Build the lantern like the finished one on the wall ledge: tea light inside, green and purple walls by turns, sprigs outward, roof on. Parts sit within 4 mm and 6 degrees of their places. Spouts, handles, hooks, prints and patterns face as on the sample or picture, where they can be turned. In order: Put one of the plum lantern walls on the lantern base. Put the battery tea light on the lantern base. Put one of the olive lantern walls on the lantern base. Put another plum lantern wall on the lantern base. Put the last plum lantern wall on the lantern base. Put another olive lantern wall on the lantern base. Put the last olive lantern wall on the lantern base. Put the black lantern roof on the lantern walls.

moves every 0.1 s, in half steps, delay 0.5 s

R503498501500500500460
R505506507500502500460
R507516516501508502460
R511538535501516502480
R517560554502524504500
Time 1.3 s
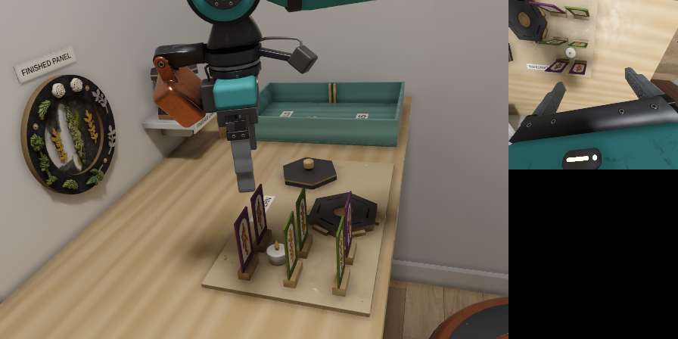C528 R491570380500600500498500400110

R521582567500530504500
R524592575501532506500
R523602571501530506500
R520612559502526505500
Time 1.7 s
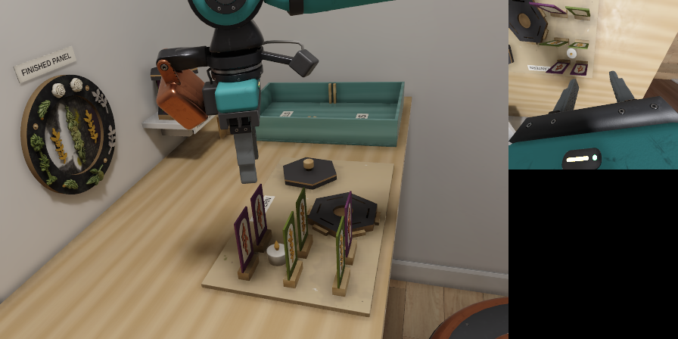C528 R492573383499600500494500400056

R514610542502518504500
R510598526501512502500
R506570513501506502500
R505546507
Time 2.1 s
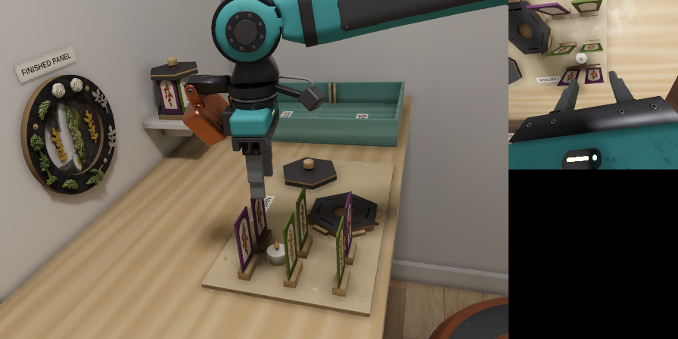C528 R495586394497600500478500402056

R503524501
R503510501
R502504499
hold
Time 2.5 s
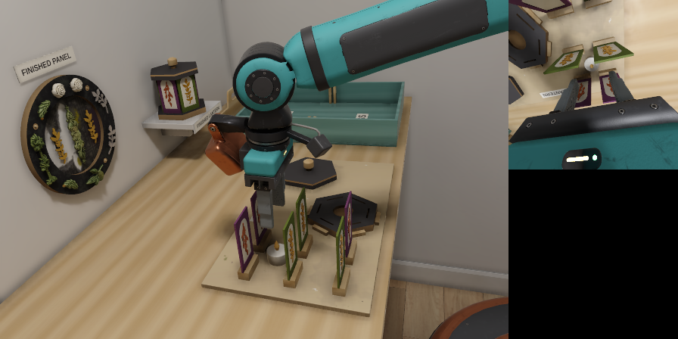C528 R497605401495600501467499405056

hold
hold
hold
hold
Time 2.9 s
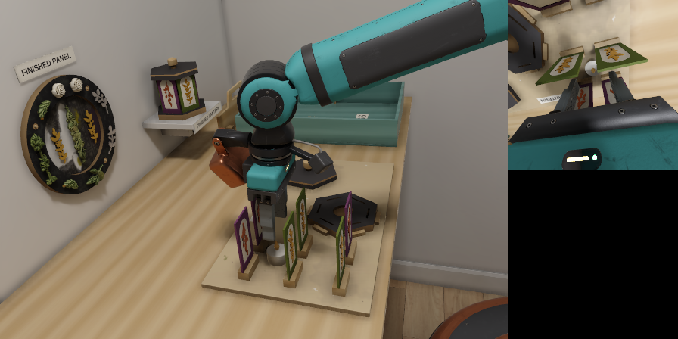C528 R498610401495600501467500406056

R502496499
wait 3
R503488501500508500466
R502478504500520500500
R501458506497540499500
R497442508497556499500
R493430510496570500500
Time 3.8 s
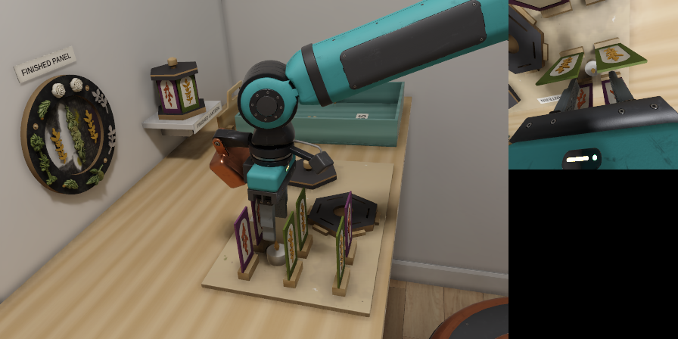C528 R498610401495600502467500406056

R494428511497578499500
R492438517497586497500
R488454523497592497500
R484474529497596497500
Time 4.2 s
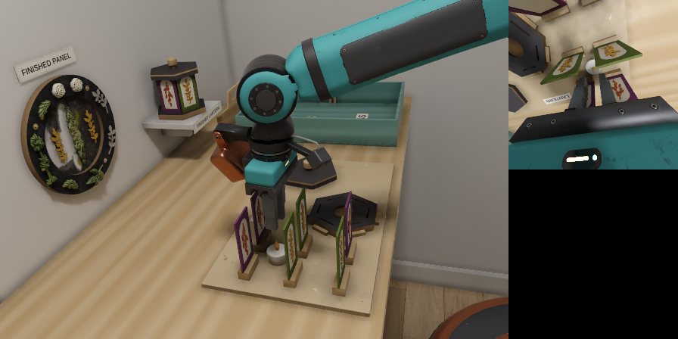C528 R498607402495600502457499410022

R483490531497596497500
R481496532497594497500
R483500531499590498500
R486506528499576498500
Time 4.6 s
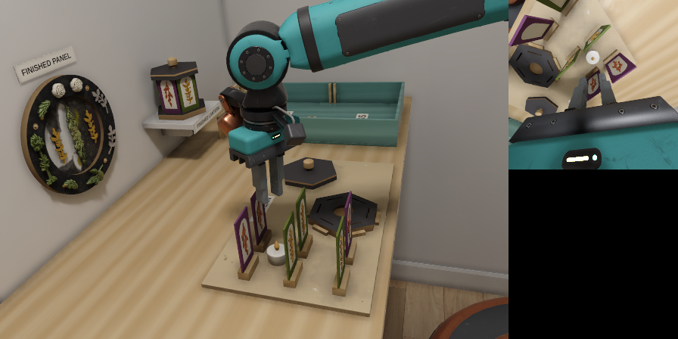C528 R496595404497600501421498439022

R491510519499556498500
R496514511500532500500
R498514505500516500500
R501510502
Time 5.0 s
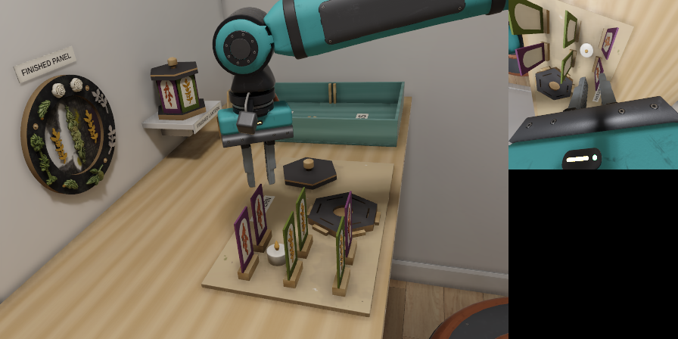C528 R493592409499600500400499493022

R502506499
R502502499
hold
hold
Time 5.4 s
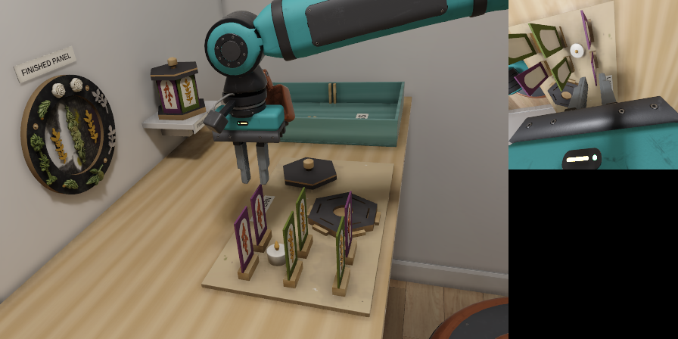C528 R491594413500600500405500531022

R502508499
R502518499
R502528499
R502528499
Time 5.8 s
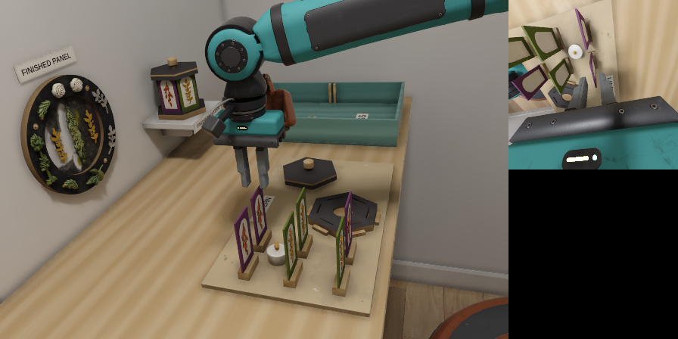C528 R491596413500600500406500534022

R502522499
R502512499
hold
R502500499
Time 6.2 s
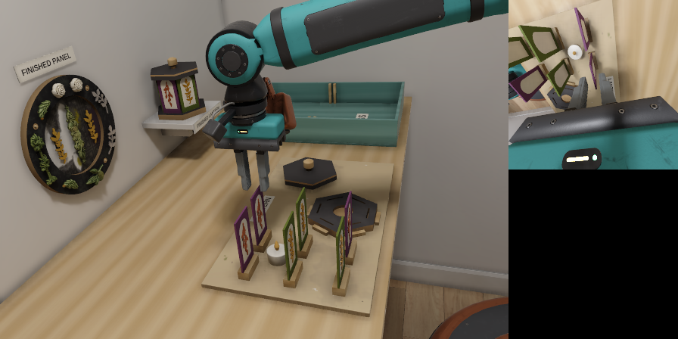C528 R491599413500600500406500533022

R502498499500500500478
hold
hold
hold
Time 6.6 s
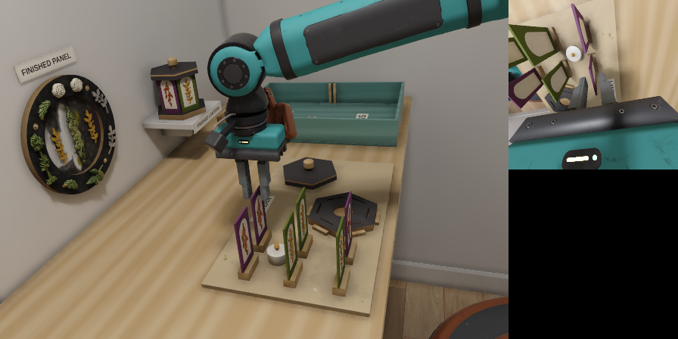C528 R491602413500600500406500533022

hold
hold
R502480499
R503460501
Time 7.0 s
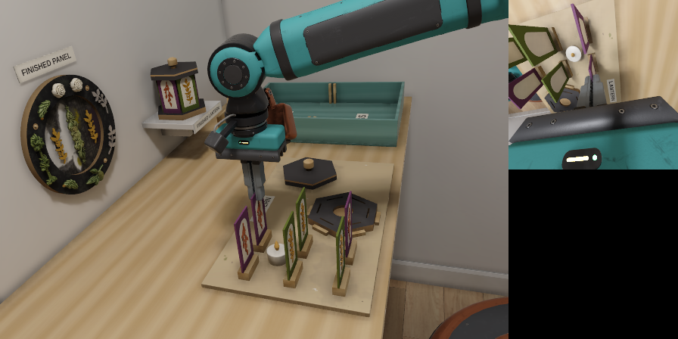C528 R491602413500600500406500533002

R512450508
R527456516
R555472530
R580486543
R605494550
R620498548
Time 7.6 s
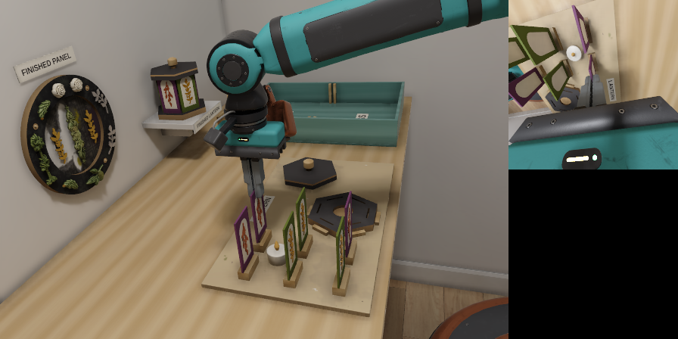C528 R491598413500600500406500533002

R628498533
R633498518
R634500502
R628502493
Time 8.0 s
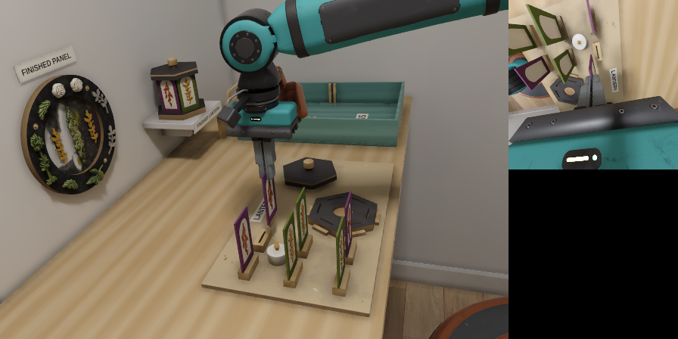C528 R501594419500600499406500533002

R608510496
R580516504
R548520509
R525516507
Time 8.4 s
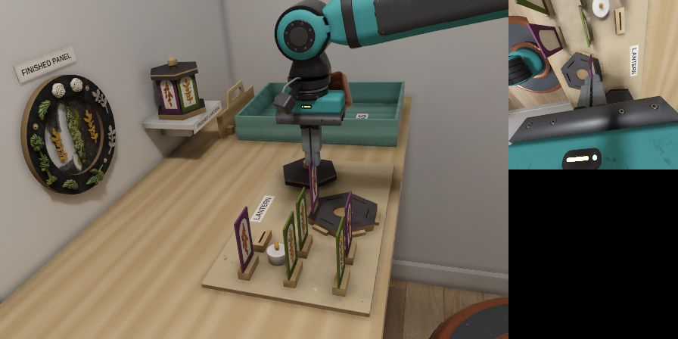C528 R523594425499600499406500533002

R508512503
R503506501
hold
hold
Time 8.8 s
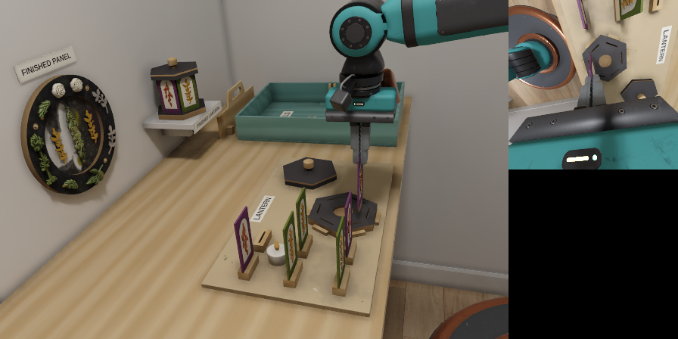C528 R541596425499600499406500533002

hold
R500500500
R498502501
R498504501
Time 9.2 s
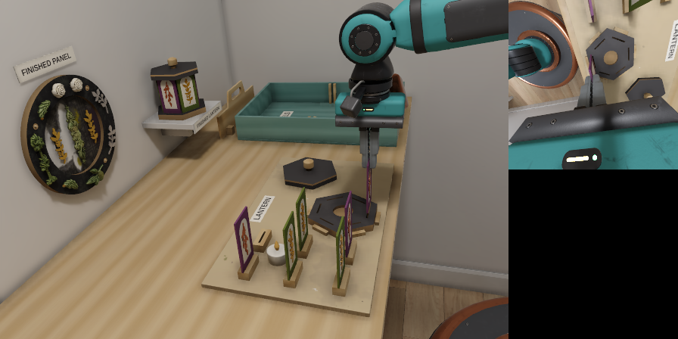C528 R543598425500600500406500533002

R501506502
R503508501
R503512501
R502516499
R502520499
R502520499
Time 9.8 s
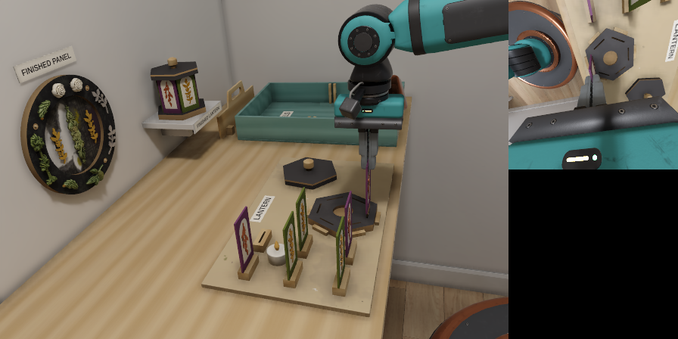C528 R542599425500600500406500533002

R503518501
hold
hold
R501506502
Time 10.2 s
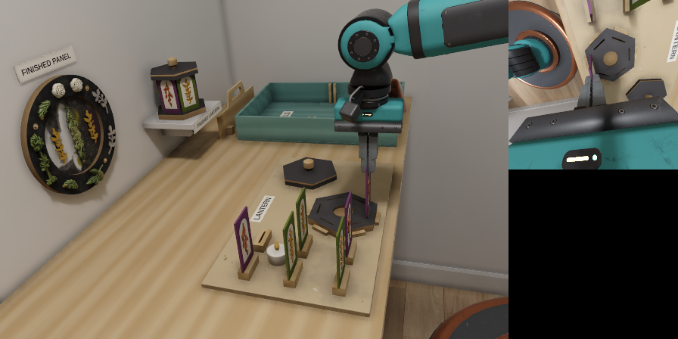C528 R542601426500600500406500533002

R501502502
R501498502
R503494501
hold
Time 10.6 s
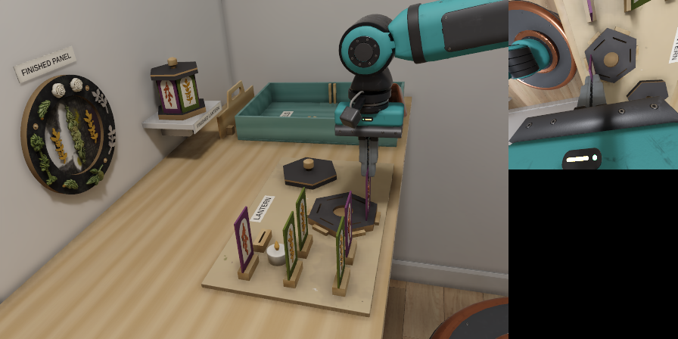C528 R542603425500600500406500533002

R502494499
hold
hold
R502500499
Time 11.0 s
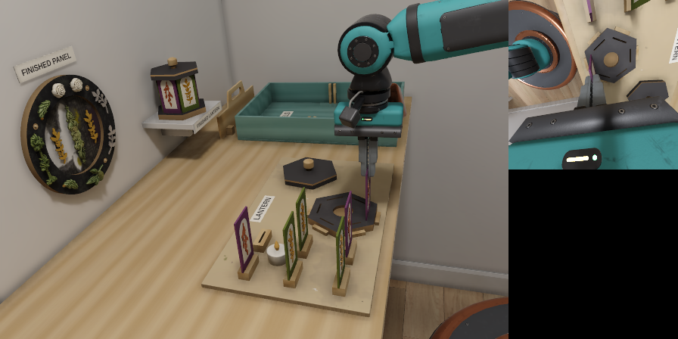C528 R542602426500600500406500533002

R502502499
hold
R503500501500500500520
hold
hold
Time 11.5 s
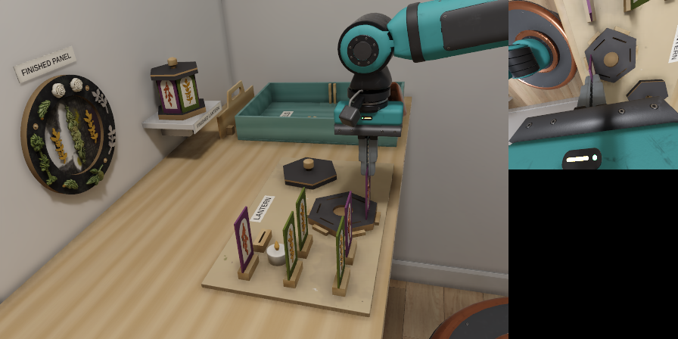C528 R542602426500600500406500534002

hold
hold
hold
R502482499
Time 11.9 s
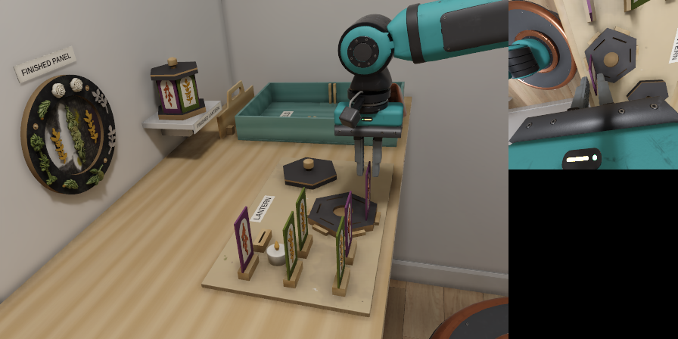C528 R542603426500600500406500533022

R500466500
R493452499500494500500
R483454497500484500500
R462468493500466500500
R441488491499448503500
R421504489499434503500
R412510489499426503530
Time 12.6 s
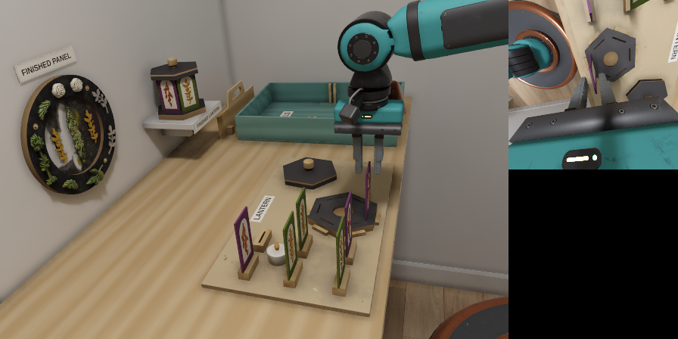C528 R542599426500600500406500533022

R407510487499424503500
R408510486499422503500
R409514483497422503500
R413518475497422503500
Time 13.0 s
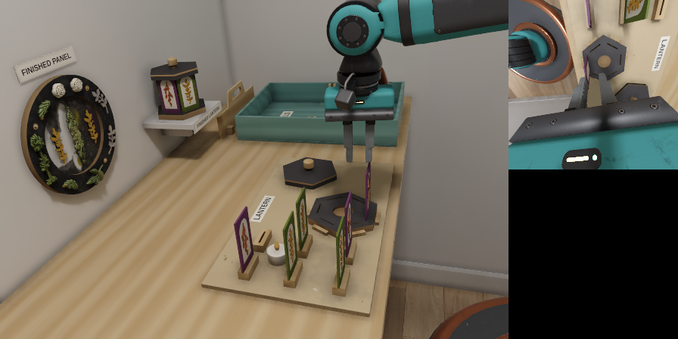C528 R535595425500600500401500512022

R418526462497426503500
R426536445500430504500
R440546428500438504500
R455554417499446503500
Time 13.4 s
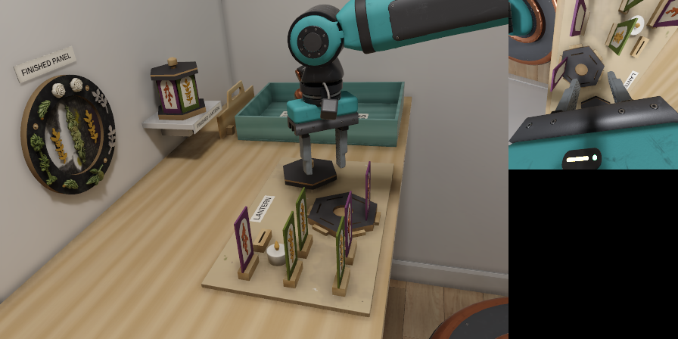C528 R518597422499600499406499465052

R470554423499460503500
R481550438499472503500
R492538462499484503500
R498526481
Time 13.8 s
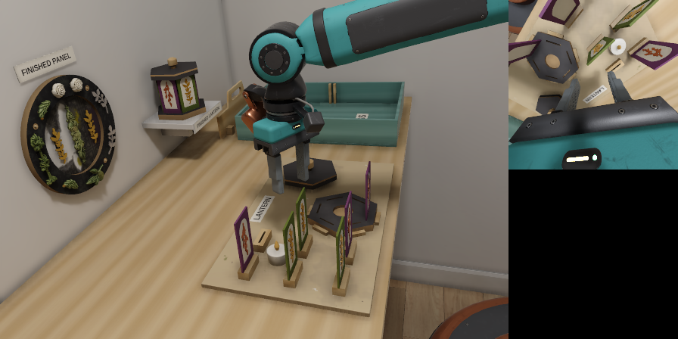C528 R505601417499600497428498431052

R502514495
R502508499
hold
hold
